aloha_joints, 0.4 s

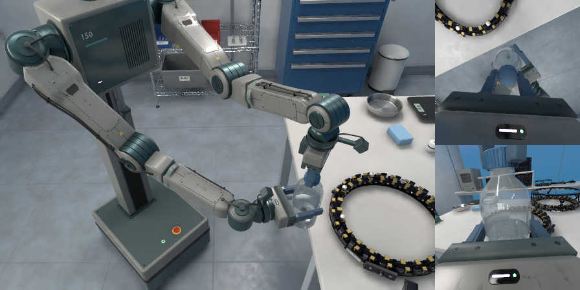R joints 45 -16 36 -95 47 -99, 819 135 168, 50 86 -1, 86 -50 -1, 78. L joints 72 -10 35 -4 -107 -156, 813 122 272, -1 1 -100, 27 -96 -1, 40. Torso joints 850. Camera 1066 -444 933, -54 49 -68, 70 71 -3
[1.264, -0.169, 0.605, -0.063, -1.875, -2.730, 0.37, 0.791, -0.278, 0.636, -1.657, 0.827, -1.733, 0.71, 0.850]

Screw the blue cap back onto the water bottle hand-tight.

[1.259, -0.168, 0.614, -0.056, -1.876, -2.947, 0.50, 0.788, -0.278, 0.642, -1.654, 0.830, -1.738, 0.62, 0.850]
